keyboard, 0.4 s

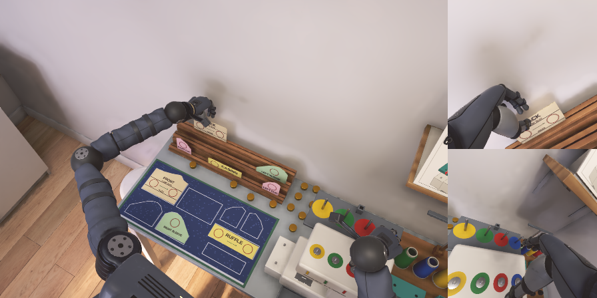R 360 977 327, 0 100 0, 80 0 61, 96, tips 15 -12 123, 21 106 124, 4 106 125, -13 107 122, -28 104 102. L -78 1126 884, 18 98 14, -48 20 -85, 16, tips 15 -31 125, 24 -62 126, 6 -62 126, -10 -41 66, -22 -39 59. Camera 2085, -2 83 55, 100 2 0

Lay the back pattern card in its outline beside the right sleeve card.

L> a1 f31 x7 thumb 0 -5 0 index 0 6 0 middle 0 5 0
